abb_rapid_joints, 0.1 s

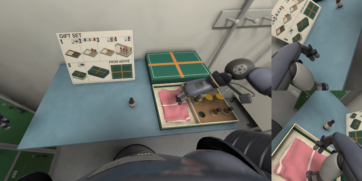R joints 117 100 -123 130 113 -66 -58, 313 -301 119, 1 0 -100, 13 99 0, 53, tips 15 13 125, 24 80 125, 7 80 125, -10 40 65, -22 40 58. L joints 93 125 -82 125 121 -73 -46, 268 439 205, 0 0 -100, -70 71 0, 65, tips 15 -7 125, 24 -87 126, 6 -87 125, -10 -40 66, -21 -39 59. Torso joints 734. Base. Head -10 55. Camera 121 -13 555, 57 -10 -82, -17 -98 0
T_ROB_R: MoveAbsJ [116.7,99.8,-122.6,130.3,113.0,-65.6,-58.2], vmax, fine, tool0;
T_ROB_R: g_MoveTo 52.5;
T_ROB_R: Set_thumb [15.1,12.9,124.5];
T_ROB_R: Set_index [24.1,80.4,125.4];
T_ROB_R: Set_middle [6.6,80.4,125.1];
T_ROB_R: Set_ring [-10.1,40.5,65.4];
T_ROB_R: Set_little [-21.9,39.6,58.1];
T_ROB_L: MoveAbsJ [92.9,124.5,-82.2,125.0,120.7,-72.9,-46.4], vmax, fine, tool0;
T_ROB_L: g_MoveTo 65.4;
T_ROB_L: Set_thumb [14.9,-6.6,124.7];
T_ROB_L: Set_index [23.7,-87.1,125.7];
T_ROB_L: Set_middle [6.2,-86.8,125.5];
T_ROB_L: Set_ring [-9.8,-40.2,66.0];
T_ROB_L: Set_little [-21.0,-38.8,59.2];
Set_torso [733.9];
Set_base [0.0,0.0,0.0];
Set_head [-10.1,55.0];

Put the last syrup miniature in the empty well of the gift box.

T_ROB_R: MoveAbsJ [114.5,85.5,-124.0,130.2,115.8,-57.8,-58.1], vmax, fine, tool0;
T_ROB_R: g_MoveTo 52.8;
T_ROB_R: Set_thumb [15.2,13.0,124.5];
T_ROB_R: Set_index [24.1,80.5,125.4];
T_ROB_R: Set_middle [6.6,80.8,125.9];
T_ROB_R: Set_ring [-10.1,40.5,65.3];
T_ROB_R: Set_little [-20.9,39.7,59.1];
T_ROB_L: MoveAbsJ [92.9,124.5,-82.2,124.9,120.8,-72.9,-46.4], vmax, fine, tool0;
T_ROB_L: g_MoveTo 65.9;
T_ROB_L: Set_thumb [14.9,-6.9,124.7];
T_ROB_L: Set_index [23.7,-87.2,125.7];
T_ROB_L: Set_middle [6.2,-87.3,125.5];
T_ROB_L: Set_ring [-9.9,-40.6,65.8];
T_ROB_L: Set_little [-21.0,-38.9,59.1];
